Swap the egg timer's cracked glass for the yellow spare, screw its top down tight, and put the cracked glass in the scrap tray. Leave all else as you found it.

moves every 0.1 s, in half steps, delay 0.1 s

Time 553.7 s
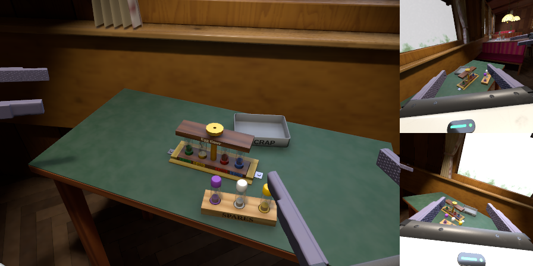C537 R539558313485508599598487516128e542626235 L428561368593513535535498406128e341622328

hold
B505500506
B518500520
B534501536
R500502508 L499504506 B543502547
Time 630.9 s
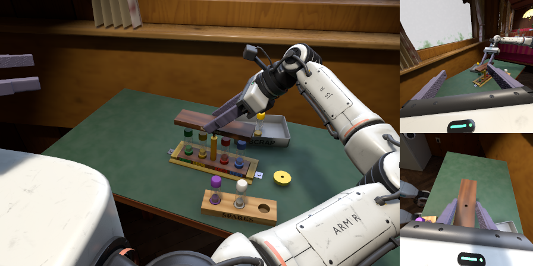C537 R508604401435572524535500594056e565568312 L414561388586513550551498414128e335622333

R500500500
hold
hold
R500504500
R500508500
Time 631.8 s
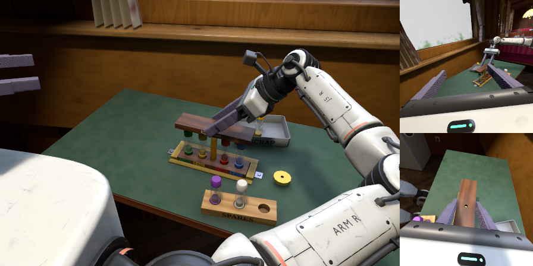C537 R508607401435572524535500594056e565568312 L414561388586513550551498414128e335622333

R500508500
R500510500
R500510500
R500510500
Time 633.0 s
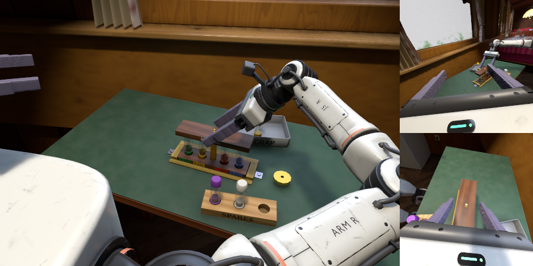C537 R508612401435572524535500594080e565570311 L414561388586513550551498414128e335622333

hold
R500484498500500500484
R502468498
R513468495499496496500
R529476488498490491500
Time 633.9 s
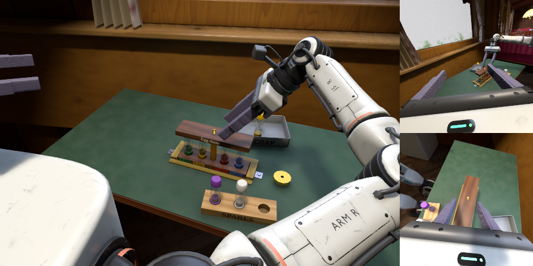C537 R519604396443581512521500598064e563563315 L414561388586513550551498414128e335622333

R567506473498472473500
R569512474498472473500
R567522475500474473500
R562530476500474473500
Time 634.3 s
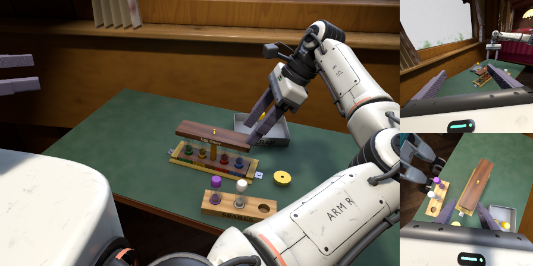C537 R536607389462592499498500600064e562561316 L414561388586513550551498414128e335622333

R560540478501474474500e506496491
R555546483503474474500e509500488
R548550486505474475500e510504484
R544556487505474475500
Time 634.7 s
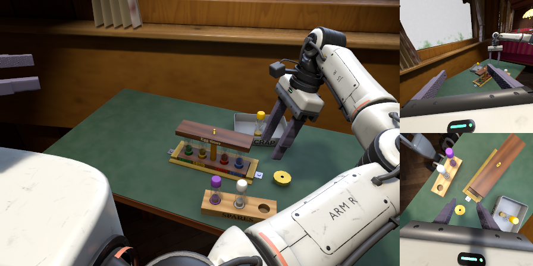C537 R547615385479598496480500598064e564561313 L414561388586512550551498414128e335622333

R537556491507474475500
R528554494509476477500
R519548496507484485500
R511536498504490491500
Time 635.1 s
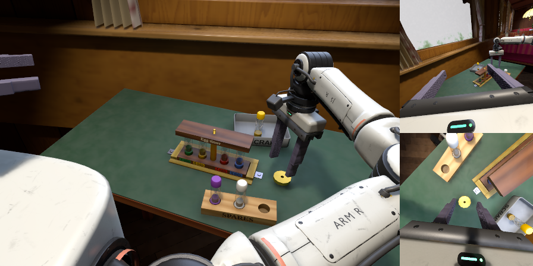C537 R554627383497600499462500592064e566564309 L414561388586513550551498414128e335622333

R504520499
hold
hold
R500510500
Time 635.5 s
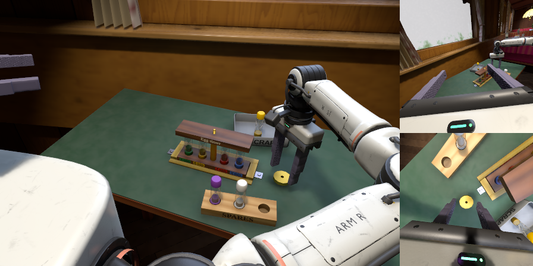C537 R555631383500600500459500591064e567565309 L414561388586513550551498414128e335622333

R500522502
R500528500
R500524500
R500516500
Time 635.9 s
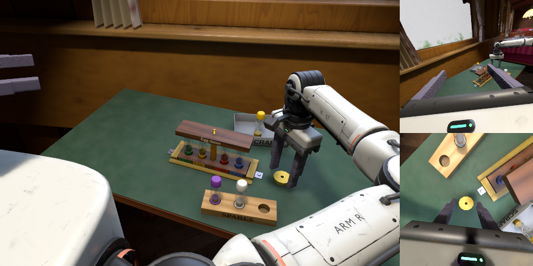C537 R555636383500600500459500591064e567567309 L414561388586513550551498414128e335622333

R500512500
hold
hold
R500500500500500500469
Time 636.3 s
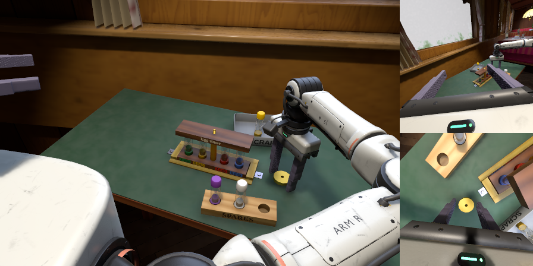C537 R555638383500600500459500591064e567567309 L414561388586513550551498414128e335622333

hold
hold
hold
hold
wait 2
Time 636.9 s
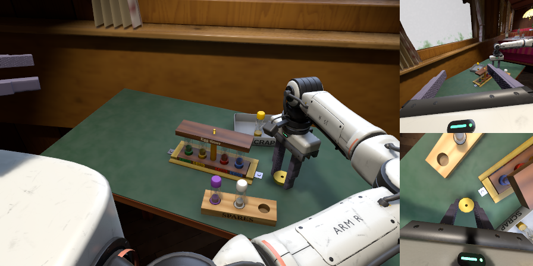C537 R555638383500600500459500591044e567567309 L414561388586513550551498414128e335622333

hold
R498482502500498500500
R496460501500494500500
R489438504500484500500
R480422508500472500500
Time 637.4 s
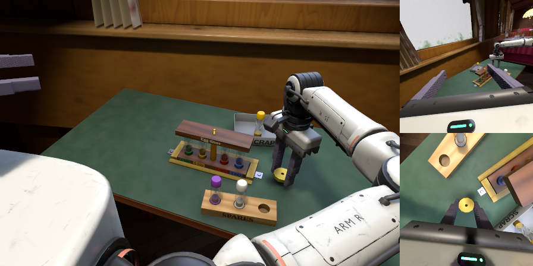C537 R555632383500600500455500590044e566565309 L414561388586513550551498414128e335622333

R469412512500466500500
R460408514500464500500
R449412518500462500500
R440422522500462500500e469460538
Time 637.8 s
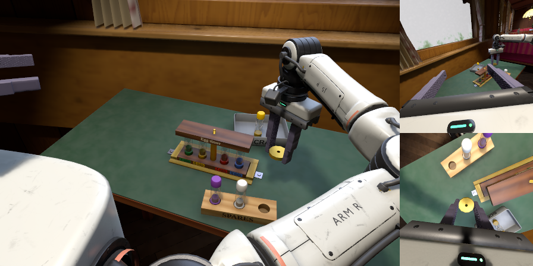C537 R547612386500600500434500575044e563558315 L414561388586513550551498414128e335622333

R429436526500464500500
R418452530500464500500
R409476534500462500500
R409496534500462500500
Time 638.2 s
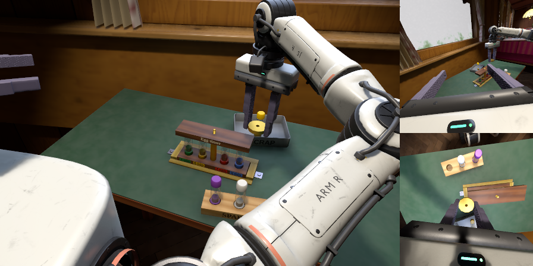C537 R528600393500600500413500549044e553551326 L414561388586513550551498414128e335622333

R416514531500466500500
R425524527500470500500
R444526521502480500500
R467520513502488502500
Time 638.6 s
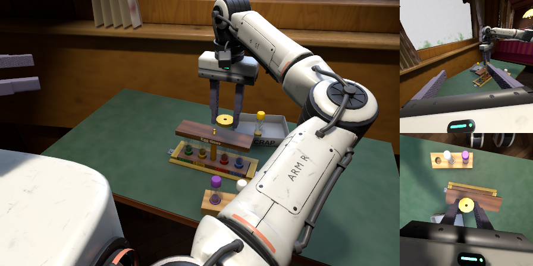C537 R513603399501600499404501530044e544553334 L414561388586513550551498414128e335622333

R485512505500480502500
R496504501500464500500
R500500500500444500500
R502500500500430500500
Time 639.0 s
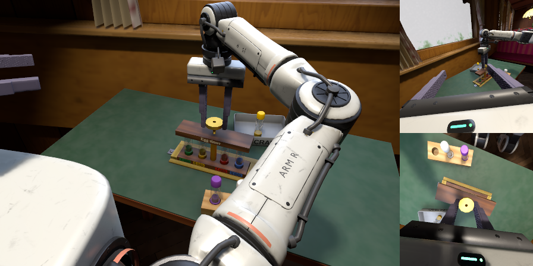C537 R510605400500600500400500501044e544554335 L414561388586513550551498414128e335622333

R502500500500438500500
R500500500500456500500
R500500500500476500500
hold
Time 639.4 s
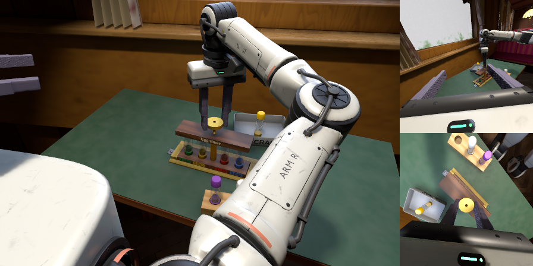C537 R510606400500600500406500467044e544554335 L414561388586513550551498414128e335622333

hold
hold
R500504498
R500508498
R502510500
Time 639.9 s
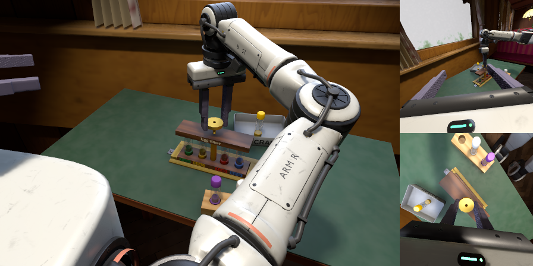C537 R510606400500600500406500466044e544555335 L414561388586513550551498414128e335622333

R500508500
R500508500
R500508500
hold
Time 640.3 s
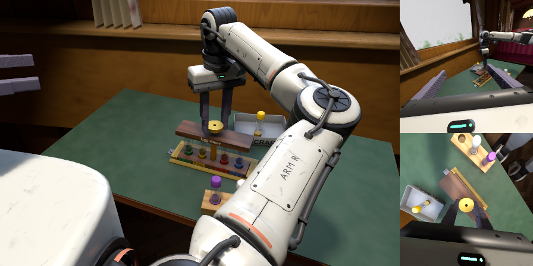C537 R510608400500600500406500466042e544556335 L414561388586513550551498414128e335622333

hold
hold
R500500500500524500500e500492498
R500500500500550500500
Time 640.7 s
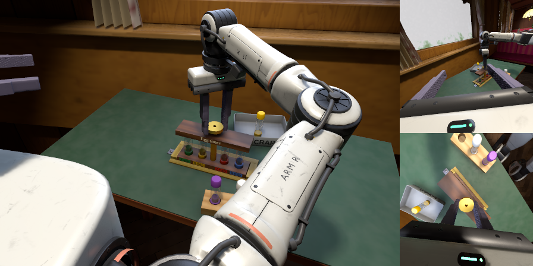C537 R510609400500600500405500469042e544555335 L414561388586513550551498414128e335622333

R500500500500576500500
R500500500500598500500
R500500500500606502500
R500500500500608502500
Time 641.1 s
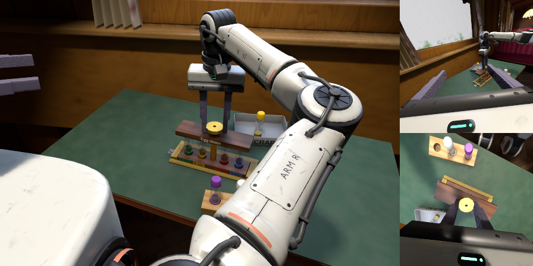C537 R510609400501600500405501531042e544555335 L414561388586513550551498414128e335622333

R500500500500608502500
R500500500500608502500
R500500500500608502500
R500500500500608502500e500490498
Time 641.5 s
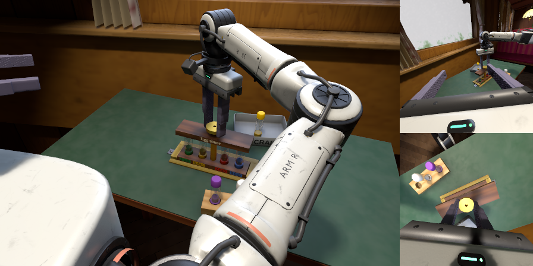C537 R510609400501600499459501591042e544554335 L414561388586513550551498414128e335622333

R500500500500608500500
R500500500502608500500
R500500500502608500500
R500500500500608500500
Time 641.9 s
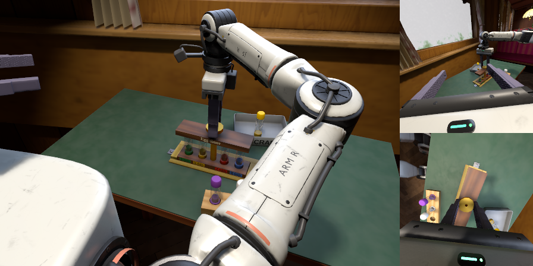C537 R510609400500600499539501592042e544553335 L414561388586513550551498414128e335622333

R500500500500608500500
R500500500500608498500
R500500500500608498500
R500500500500608498500e501490494
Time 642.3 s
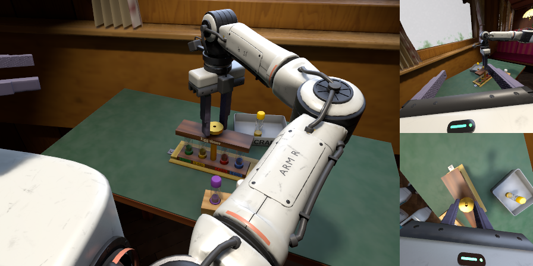C537 R510609400500600500594501533042e544552334 L414561388586513550551498414128e335622333

R500500500500608498500
R500500500500608498500
R500500500500608498500
R500500500500608498500
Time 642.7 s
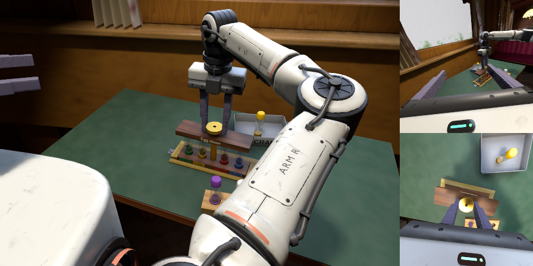C537 R510609400499600500588501452042e544550334 L414561388586513550551498414128e335622333

R500500500500608498500e496486499
R500500500500608498500
R500500500498608498500
R500500500498608500500
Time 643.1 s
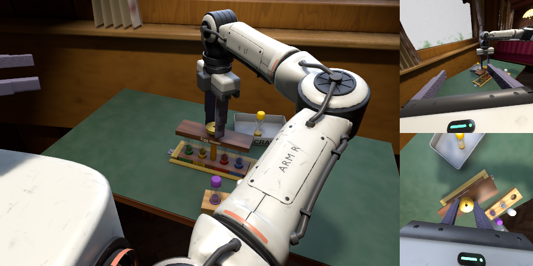C537 R510609400500600501524501403042e544548333 L414561388586513550551498414128e335622333

R500500500500608500500
R500500500500606500500
R500500500498588500500
R500500500498566500512
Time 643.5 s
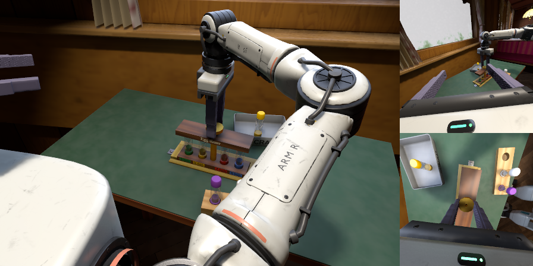C537 R510609400500600501447501415042e544547333 L414561388586513550551498414128e335622333

R500500500500538500500
hold
R500500500500482500500
R500500500498454500500
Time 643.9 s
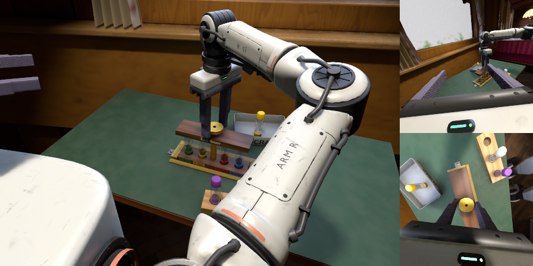C537 R510609400500600501433501426054e544547333 L414561388586513550551498414128e335622333

R500500500498424500500
R500502500500402500500e502502498
R500502498500394500500
R500500500500392500500
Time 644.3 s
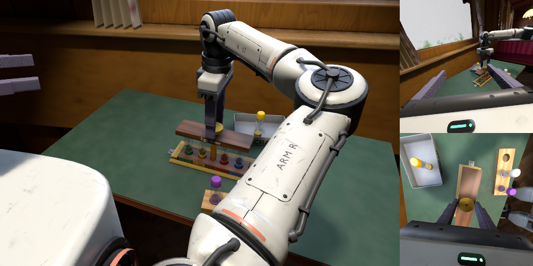C537 R510609400500600500485500401054e544547333 L414561388586513550551498414128e335622333

R500500500500392500500
R500500500500392500500
R500500500500392500500
R500500500500392500500
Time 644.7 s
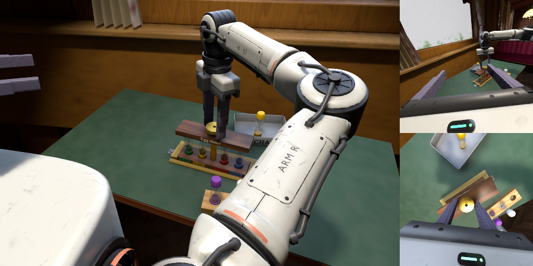C537 R510609400500600500563500422054e544550334 L414561388586513550551498414128e335622333

R500500500500392500500
R500500500500392500500
R500500500500392500500
R500500500500392500500
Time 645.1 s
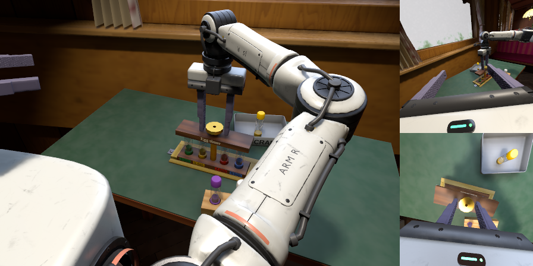C537 R510609400500600500600500505054e544552334 L414561388586513550551498414128e335622333

R500500500500392500500e500500500
R500500500500392500500
R500500500500392500500
R500500500500392500500
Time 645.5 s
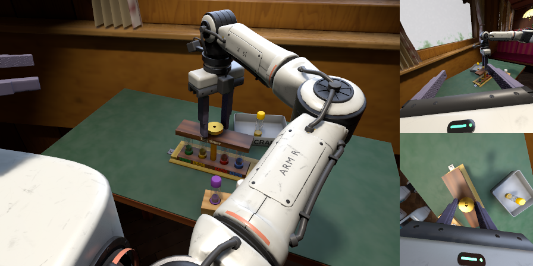C537 R510609400500600500571500570054e544552334 L414561388586513550551498414128e335622333

R500500500500392500500
R500500500500392500500
R500500500500392500500
R500500500500392500500
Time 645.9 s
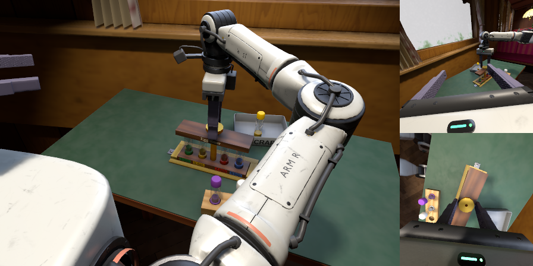C537 R510609400500600500496500600054e545554335 L414561388586513550551498414128e335622333

R500500500500392500500
R500500500498392500500e498498500
R500500500498392500500
R500500500500392500500
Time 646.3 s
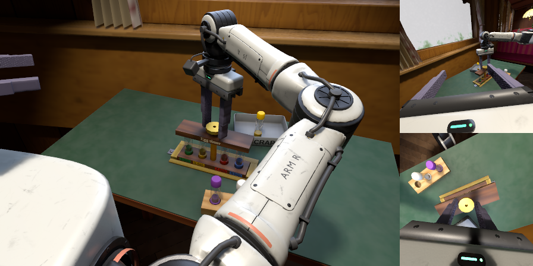C537 R510609400500600500424500565054e544554335 L414561388586513550551498414128e335622333

R500500500500392500500
R500500500500396500500
R500500500500414500500
R500500500500436500478
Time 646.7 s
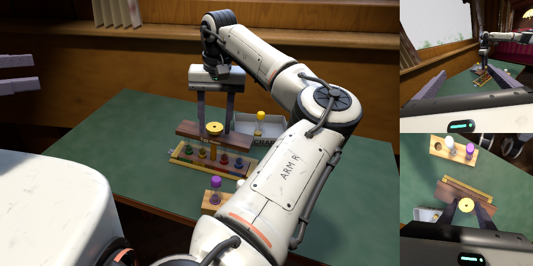C537 R510609400500600500400500490054e544556335 L414561388586513550551498414128e335622333

R500500500500462500500
R500500500500484500500
hold
hold
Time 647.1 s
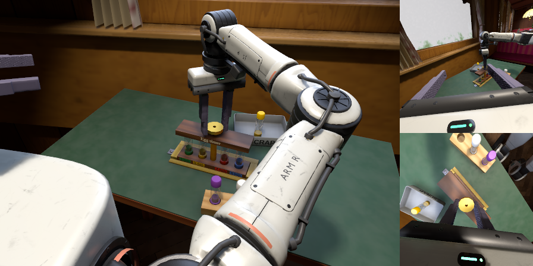C537 R510609400500600500406500466046e544556335 L414561388586513550551498414128e335622333

hold
hold
R500500500500524500500
R500500500500550500500
R500500500500576500500
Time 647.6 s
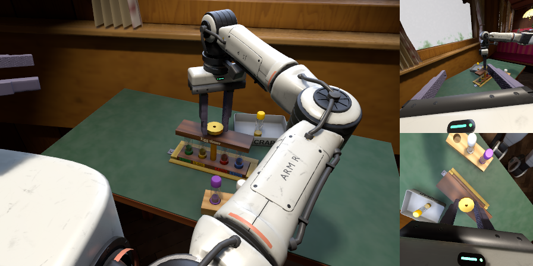C537 R510609400500600500401500484045e544556335 L414561388586513550551498414128e335622333

R500500500500598500500
R500500500500606500500e500490498
R500500500500608500500
R500500500500608500500
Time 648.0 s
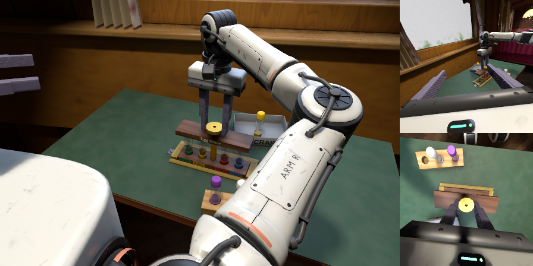C537 R510609400500600500419500559045e545554335 L414561388586513550551498414128e335622333

R500500500500608500500
R500500500500608500500
R500500500500608500500
R500500500500608500500
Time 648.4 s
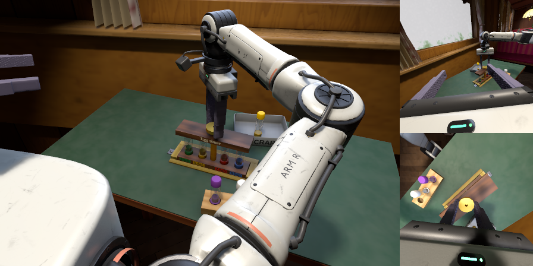C537 R510609400500600500499500600045e545554335 L414561388586513550551498414128e335622333

R500500500500608500500
R500500500500608500500e498488500
R500500500500608500500
R500500500500608500500
